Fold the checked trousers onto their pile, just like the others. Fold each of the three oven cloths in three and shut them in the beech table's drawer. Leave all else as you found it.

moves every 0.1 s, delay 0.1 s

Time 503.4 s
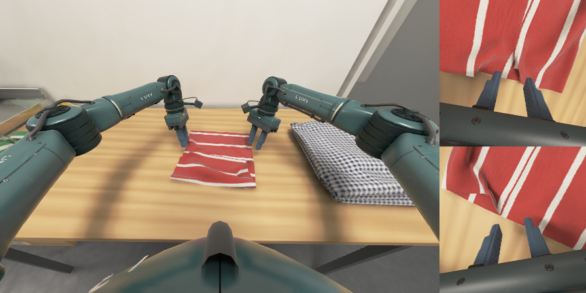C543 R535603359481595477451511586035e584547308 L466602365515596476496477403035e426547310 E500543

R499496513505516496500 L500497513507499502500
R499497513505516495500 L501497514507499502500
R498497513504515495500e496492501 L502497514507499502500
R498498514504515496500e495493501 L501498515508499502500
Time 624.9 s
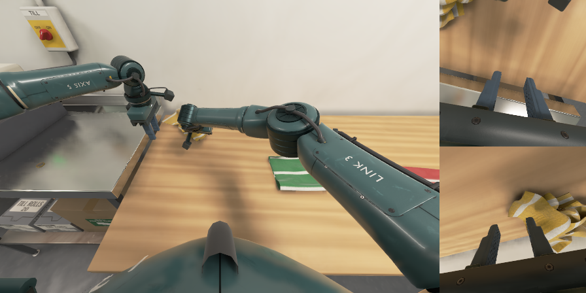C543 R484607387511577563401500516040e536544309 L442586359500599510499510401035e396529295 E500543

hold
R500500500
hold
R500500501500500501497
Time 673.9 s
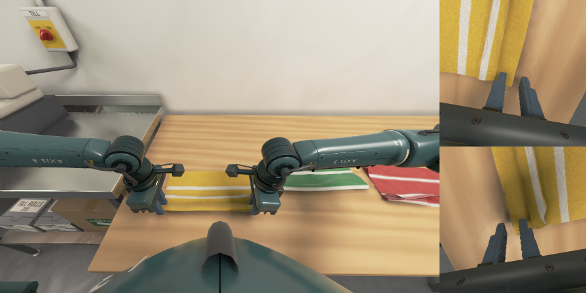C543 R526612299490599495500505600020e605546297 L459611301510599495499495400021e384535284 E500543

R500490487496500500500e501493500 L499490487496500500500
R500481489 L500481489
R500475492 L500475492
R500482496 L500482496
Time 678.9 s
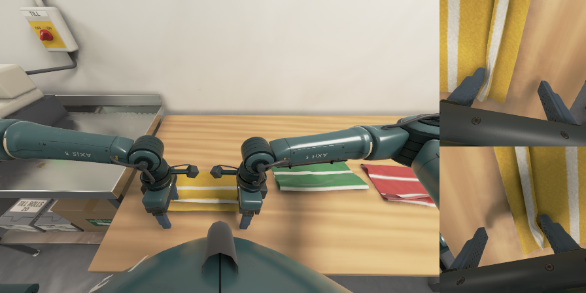C543 R518614299494599488501512599080e595547303 L466613300506599489500489401080e392536292 E500543

R501498488 L500498489
R501498489501499500500 L500498489
R500498490 L500497489
R499497490 L499497489
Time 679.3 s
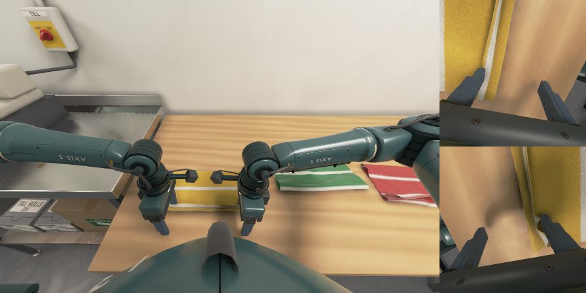C543 R518613294494599489500511599080e595547303 L466612296506599488500488401080e391536292 E500543

R500496489 L499496490
R500495490 L500495490
R500494490 L500493490
R500492491 L500492491
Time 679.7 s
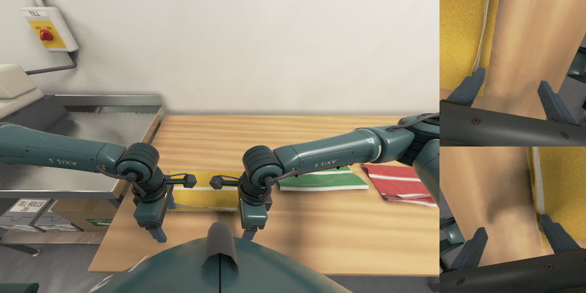C543 R518612290494599489500511599080e595546303 L466610291506599488500488401080e390536291 E500543

R500488493 L500488494e499490498
R500483497 L500484497
R500478499 L500478499
R500476499 L500476500
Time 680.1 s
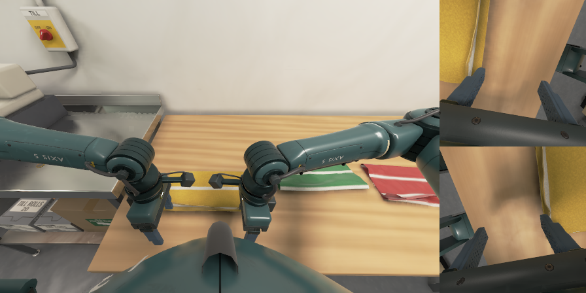C543 R518605287494599489500511599080e595544303 L465604289506599488500488401080e390532290 E500543

R500485499 L500484500
R500494500
hold
hold
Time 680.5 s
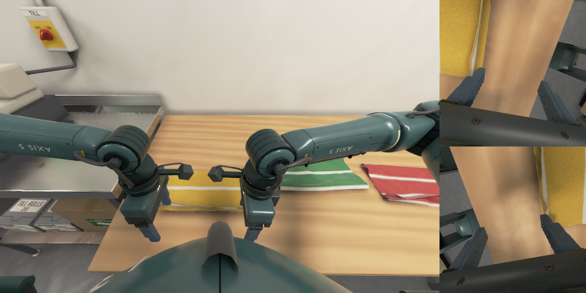C543 R518600287494599489500511599080e595540303 L466598289506599488500488401080e389529289 E500543

hold
B495500500
B486501500
B475502500
B466503500
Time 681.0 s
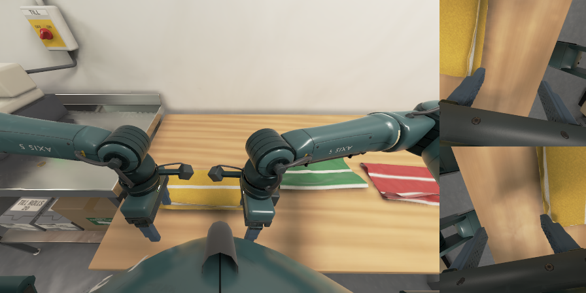C544 R518600287494599488500512599080e595540302 L465598289506599487500487401080e389529288 E500543

B457504499
B449505499
B443505499
B438505500
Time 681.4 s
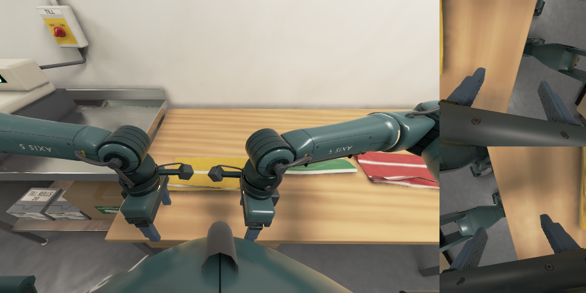C544 R518600287494599488500512599080e595540303 L465598289506599487500487401080e389529288 E500543

B435505500
B432506499
B430506499
B432506499
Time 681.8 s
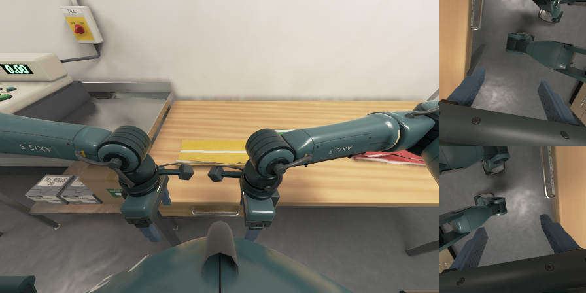C544 R518600287494599488500512599080e595540303 L465598289506599487500487401080e389529288 E500543

B433506499
B439505499
B444505500
B450504500
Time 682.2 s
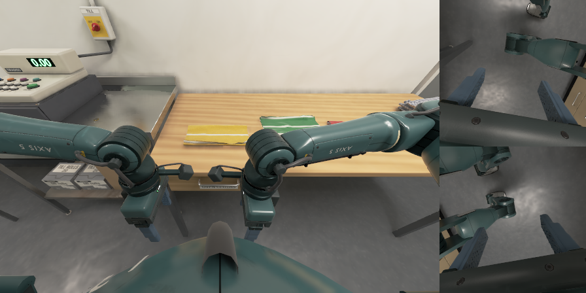C543 R518600287494599489500511599080e595540303 L466598289506599488500488401080e389529289 E500543

B457504500
B466503500
B476502500
B486501499
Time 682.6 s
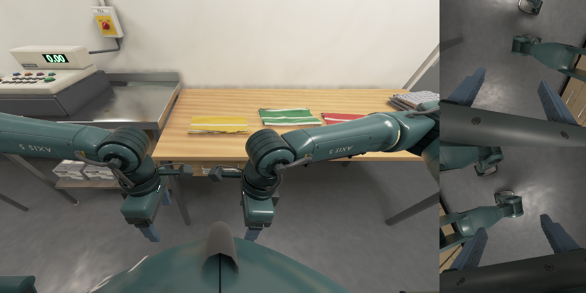C543 R518600287494599489500511599080e595540303 L466598289506599488500488401080e389529289 E500543

hold
hold
hold
hold
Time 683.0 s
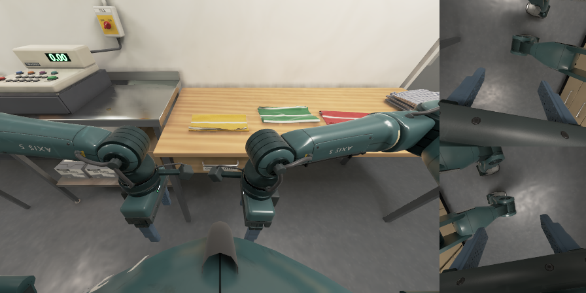C543 R518600287494599489500511599080e595540303 L466598289506599488500488401080e389529289 E500543

hold
R499501505504500500460 L497499504501500500465
R498502512508500499460 L495498508502500501500
R497504518512500499460 L492497512503500501500
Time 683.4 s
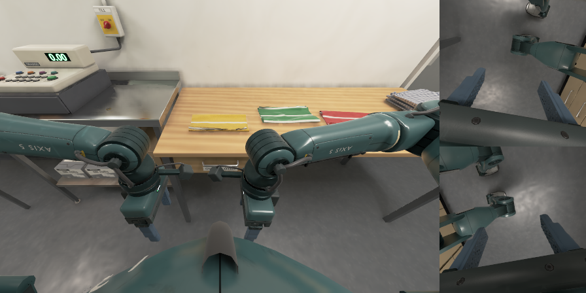C543 R518600288494599491500509600076e595540303 L465598289506599488500488401076e389529288 E500543

R496506524515500499465 L490497515503500502500
R495507526516500498500 L490497517503500502500
R495508527516501498500 L490497518503500502500
R495509527516501498500 L490496518504500501500
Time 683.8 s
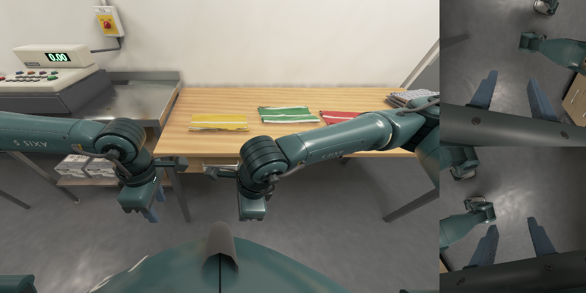C543 R516602297497599511500489599040e591539305 L461597296503600492500492400045e387528286 E500543

R495510528517500499500 L490496518504500501500
R494510529517500499500 L491497519504500502500
R495511530516500498500 L492497520504500502500
R494511530516500499500 L493497520503500501500
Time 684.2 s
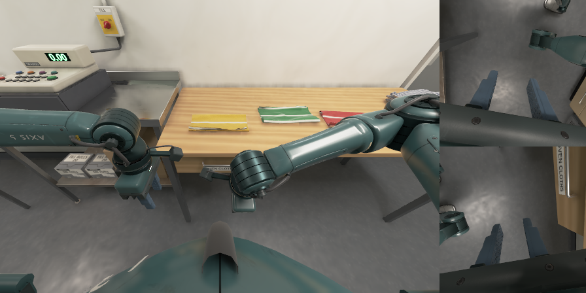C543 R514607310499594535500465594032e586540307 L457595304501600498500498400045e385528284 E500543

R493512531517500500500 L493496520503500501500
R493514531517500500500e486508504 L493497520503500500500e501497499
R494515532516500500500 L493497520503500500500e499496498
R493517533516500500500 L493497521
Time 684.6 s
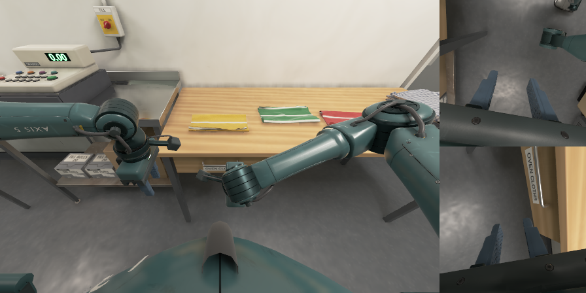C543 R511612323500583556500444583032e580543309 L454594312500600502500502400045e385527284 E500543

R492519534516500500500 L493497521502500500500
R492520534517500501500 L494497522503500500500
R492521535517500501500 L494497522503500500500
R491523535516500500500e469506504 L495497522503500500500
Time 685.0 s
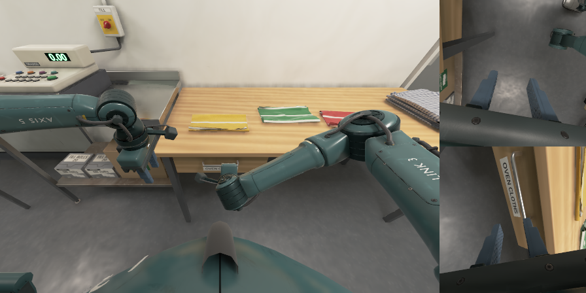C543 R508620337500567574500426567032e574550310 L451593321500600506500506400045e385527284 E500543

R491523534515500500500e451487507 L495497522
R492517528513500500500e451486504 L495498518502500500500
R495512520509500500500e464494500 L497498513
R498506510504500501500e483497500 L499499507
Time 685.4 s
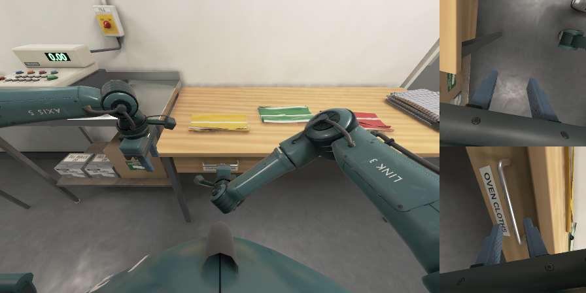C543 R505630351500549587499413549032e557549312 L448592330500600509500509400045e386527285 E500543

hold
hold
hold
R500505508500501499500
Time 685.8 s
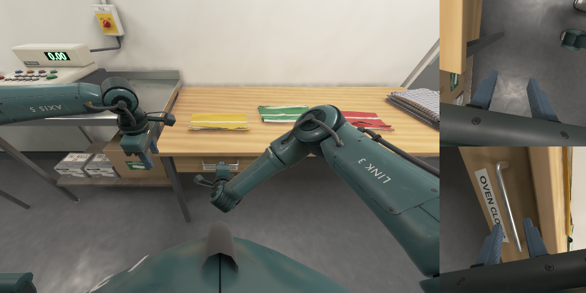C543 R504630354499545589500411545032e553548312 L448590332500600510500510400045e386527285 E500543

R500510517
R500511520
R500509518e497506498
R500507513e495503499
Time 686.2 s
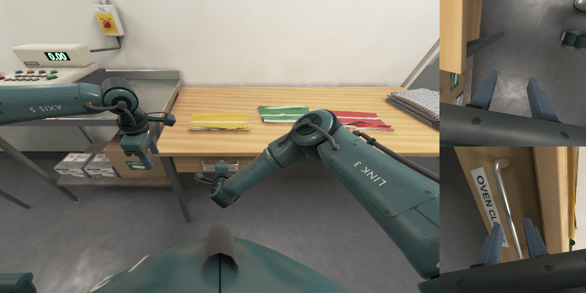C543 R504633360501545589500411545032e552550311 L448590332500600510500510400045e386527285 E500543

R500504508
hold
R500499501
hold
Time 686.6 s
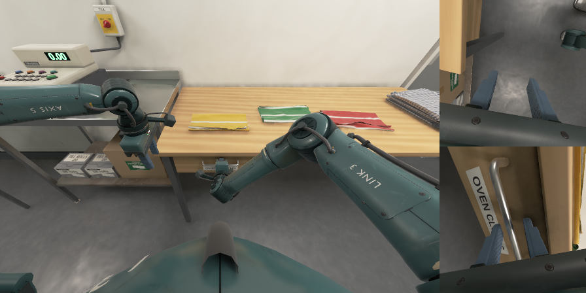C543 R504635364501545589500411545032e550552311 L448591332500600510500510400045e386527285 E500543

R500501500500500500468
hold
R500500500
hold
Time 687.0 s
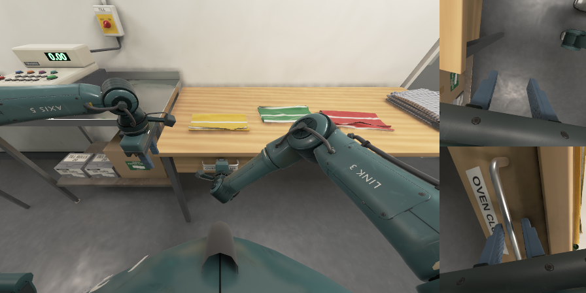C543 R504636364500545589500411545022e550552311 L448591332500600510500510400045e386527285 E500543

hold
hold
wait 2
R500498497500500501500
R500498492
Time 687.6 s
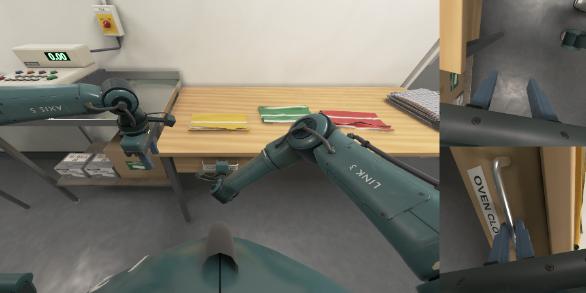C543 R504636364500546589499411546010e550552311 L448591332500600509500509400045e386527285 E500543

R500498484499500502500
R499498477497500502500
R499498474495500502500 L500499498501500500500
R499498474494500502500
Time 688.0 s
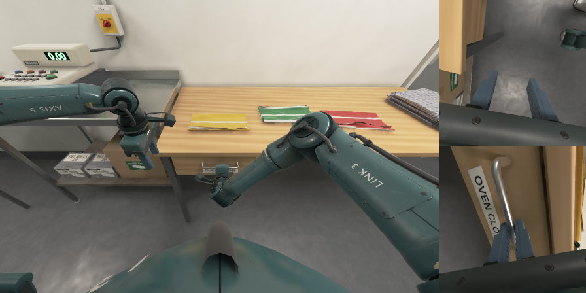C544 R504636359500548588499412548010e551551311 L448591332500600509500509400045e387527285 E500543

R500498474494500502500 L500499499
R500498473494500502500
R500499474494500502500
R499499474493500502500
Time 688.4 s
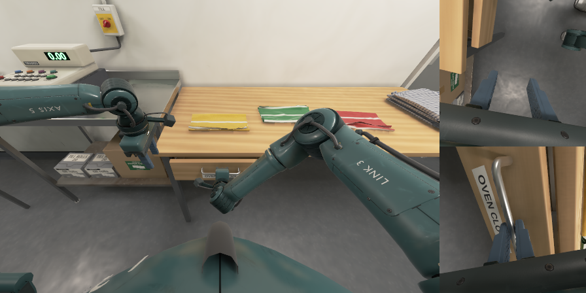C544 R504636350500555584499416555010e553549311 L448591332500600510500510400045e386527285 E500543

R499499473492500502500e504491501
R499500472491500502500
R500500472490500502500
R500500471490500502500
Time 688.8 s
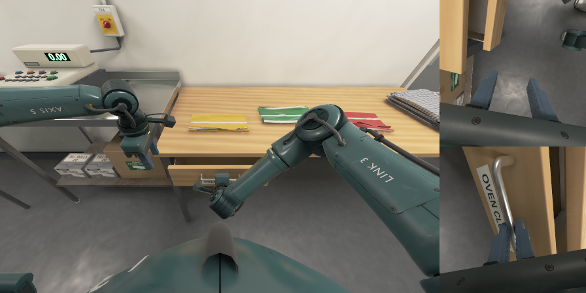C544 R504637342500563578499422563010e553548311 L448591332500600510500510400045e386527285 E500543

R500501472490500502500
R499501473490500502500
R499501476491500502500
R499501480493500502500
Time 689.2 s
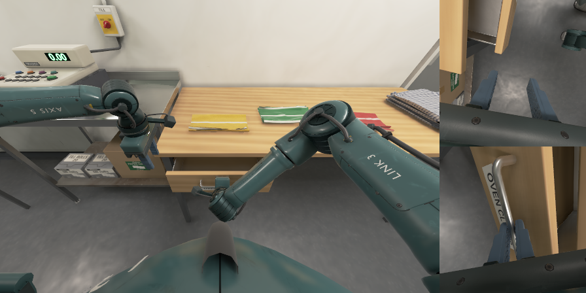C544 R504637334500571570499430571010e555546312 L448591332500600510500510400045e386527285 E500543

R500501486
hold
hold
hold
R499501487495500502500
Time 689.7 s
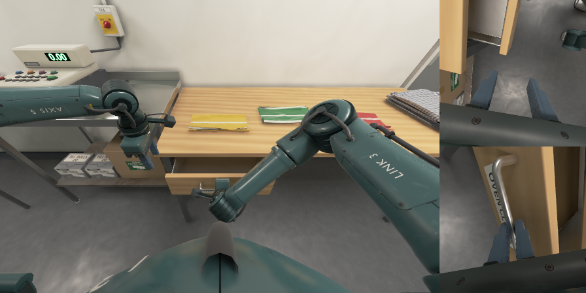C544 R504637332500573568499432573010e556545312 L448591332500599510500510401045e386527285 E500543

R499501481493500502500
R499502474491500502500
R499502470489500502500e503497500
R499502468488500502500e503497500
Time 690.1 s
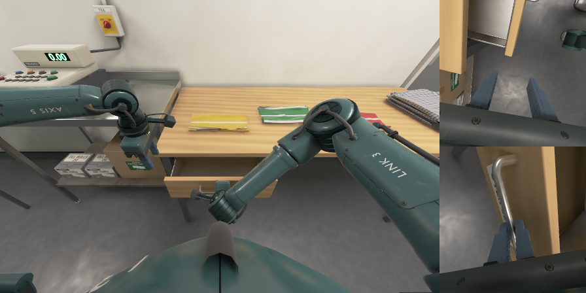C544 R504637327500578563499437578010e557545312 L448591332500599510500510401045e386527285 E500543

R499503468487501502500e505499500
R499503468487501502500e505500500
R499503468488500502500
R499503467489500502500
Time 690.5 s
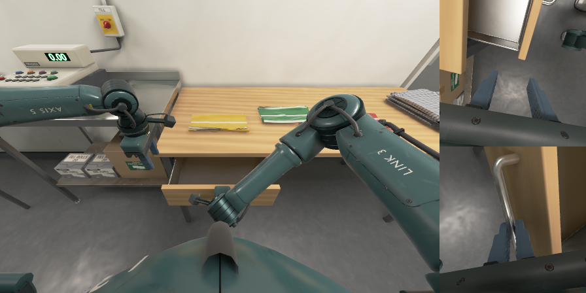C543 R504637317500586551499449586010e558542312 L448591332500599510500510401045e386527285 E500543

R499503468489501502500
R499503468488501502500
R499503468488501502500
R499503467488501502500
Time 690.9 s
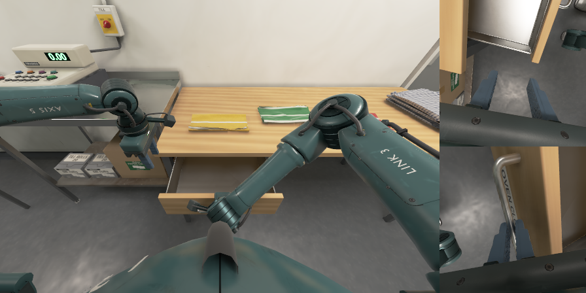C543 R504636308501591541499459591010e559542312 L448591332500599510500510401045e386527285 E500543

R499503467489500502500e503504500
R499503467489500502500e502503500
R499503467489501502500e503505500
R499503467489501502500e503506500
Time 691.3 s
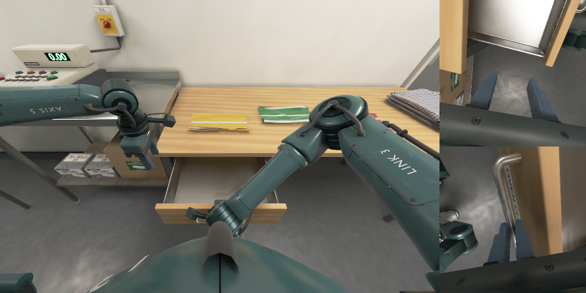C544 R504637298500595530499470595010e559543312 L448591332500599510500510401045e386527285 E500543

R499503467489501502500
R499503467489501502500
R499503469490501502500
R499503473491501502500
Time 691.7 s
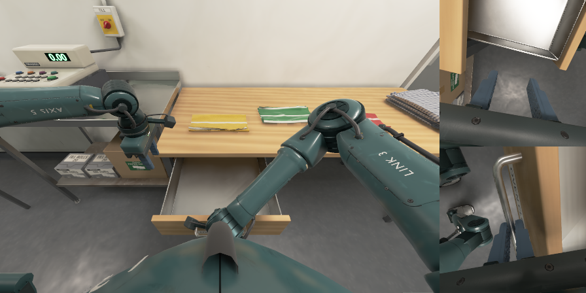C543 R504637289500598521499479598010e559545312 L448591332500599510500510401045e386527285 E500543

R499503478492501502500
R499503484
hold
hold
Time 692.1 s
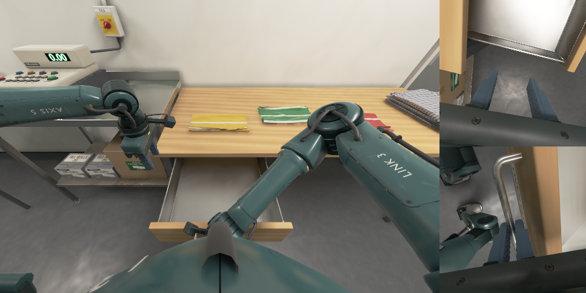C543 R504637284499599516500484599010e559546312 L448591332500599510500510401045e386527285 E500543

hold
R499503490497501501514
hold
hold
R500500496
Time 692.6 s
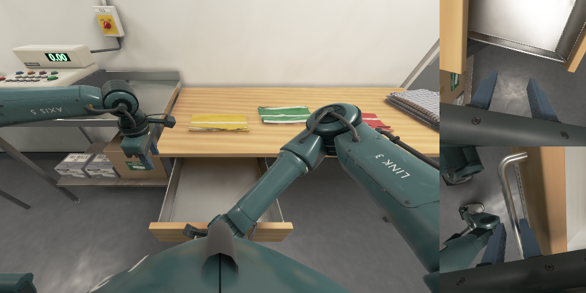C543 R504637282499599515500485599024e558547312 L448591332500599510500510401045e386527285 E500543

R500489493
R501477492
R501466495e505475501 Le500501500
R501464503e508471500
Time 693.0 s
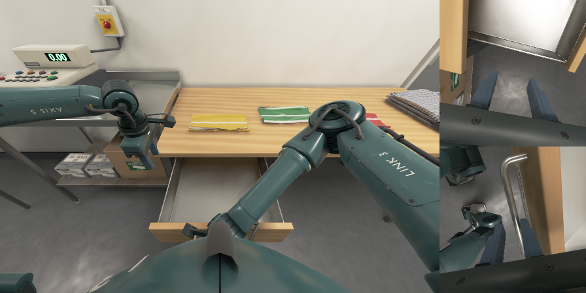C543 R504633281499599514500486599024e559544312 L448591332500599510500510401045e386527285 E500543

R500476504
hold
hold
hold
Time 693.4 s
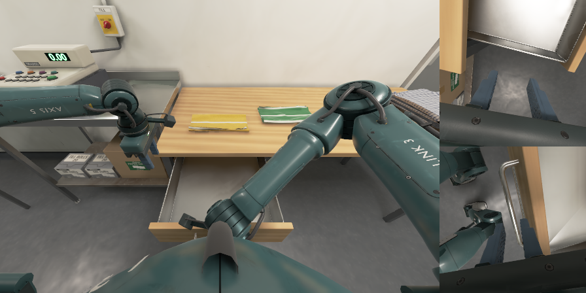C543 R504622282499599513501487599024e561536312 L448591332500599510500510401045e386527285 E500543

R503491507499500500526 L502501504500500500505
R506481514 L505502508499500500500
R510473522499499499500 L508504513
R512469527498499499500 L509505516499500500500
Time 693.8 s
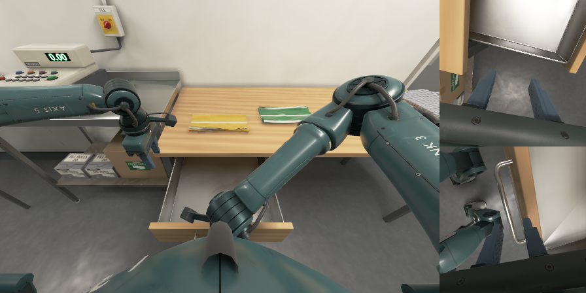C543 R505618285499599512501488599035e565533312 L449591334500600510500510400050e388527287 E500543

R514470532 L509505518
R515476533499500499500 L508504518499500500500
R515483534499500500500e526488490 L507504517499500499500e512500510
R514488536498500501500 L507504517499500498500e511499509
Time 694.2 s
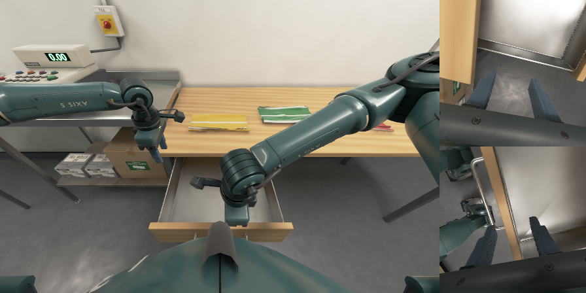C543 R511606297499599510500490599050e579524308 L452593341500600508500508400050e393528292 E500543

R516492538498500502500 L507504517499500497500
R517493541499499502500 L507504518499500497500
R517494542499499502500 L507504518500500497500
R517495542499500502500 L506504518500500497500
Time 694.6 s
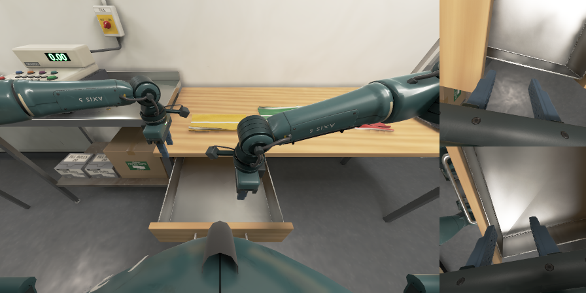C543 R518602314497600508500492600050e590523303 L455595348503600506500506400050e398529296 E500543

R516496543499500502500 L506504518499500497500
R515497543499500502500 L507504518499501497500
R513499543499500502500e500504501 L507504518500501497500
R511499543499500502500 L506504519500500497500
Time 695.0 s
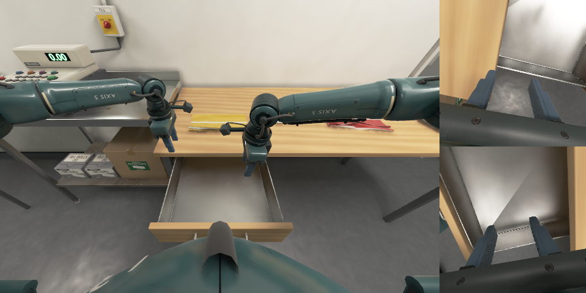C543 R524600332493600505500495600050e595526302 L458597356508600505500505400050e403531300 E500543

R509500542 L506504520
R508502543499500500500 L507505521499500499500
R506502544 L507504522
R505503544 L507505522
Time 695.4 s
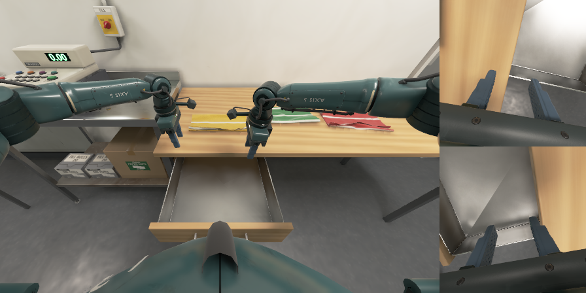C543 R529601351492600504500496600050e591529304 L461599365511599504500504400050e409534304 E500543

R504504545500500500500 L507505522500500499500
R503505543 L507504522
R502505535500500500500 L505504519
R501503524 L504502513500500500500
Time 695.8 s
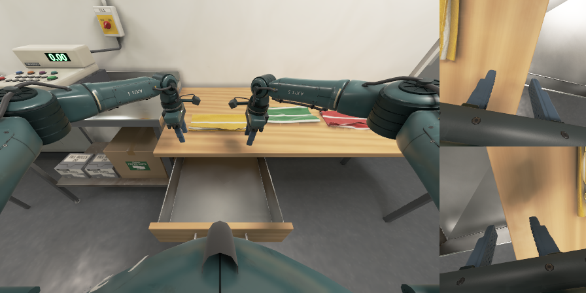C543 R531602370492600502499498600050e579534309 L464601374512599503500503400050e419537308 E500543

R500501513 L502501506
hold
hold
hold
